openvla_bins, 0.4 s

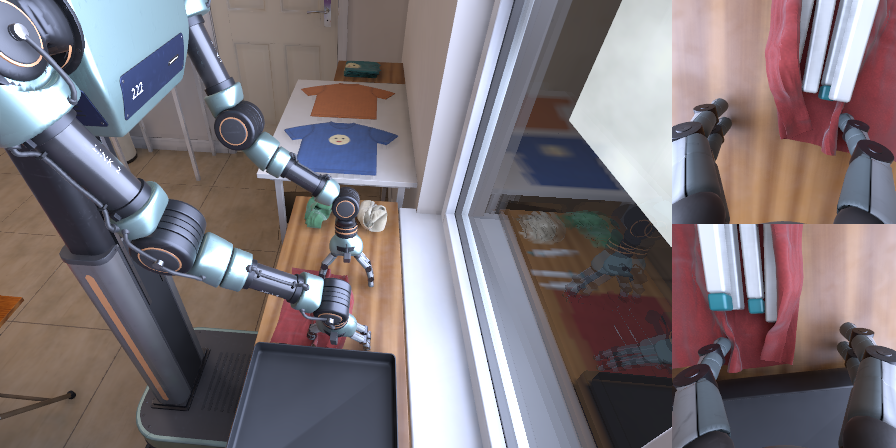R 8 280 935, 6 56 83, 99 7 -12, 122, tips 0 -70 146, 12 69 147, -12 69 147. L 29 157 1076, 1 89 45, -100 -1 5, 121, tips 0 69 146, 12 -69 147, -12 -68 147. Base. Camera 846, 1 -75 -66

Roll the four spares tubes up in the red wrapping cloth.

133 129 127 129 128 131 246 128 128 128 128 128 128 128 128 128 133 128 128 128 126 127 240 128 128 128 128 128 128 128 128 128 128 128 128
